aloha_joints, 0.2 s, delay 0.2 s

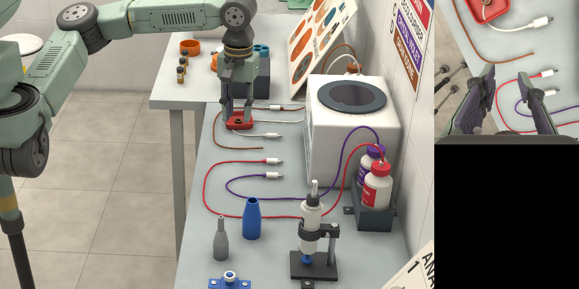R joints -91 105 79 95 74 99 95, 613 336 104, 0 1 -100, 98 -20 0, 34. Torso joints 582. Base. Camera 769 -941 824, -13 84 -53, 99 16 0
[-1.582, 1.841, 1.381, 1.658, 1.288, 1.727, 1.650, 0.28, 0.582, 0.000, 0.000, 0.000]

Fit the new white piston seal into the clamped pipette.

[-1.476, 1.860, 1.304, 1.855, 1.213, 1.729, 1.661, 0.28, 0.582, 0.000, 0.000, 0.000]
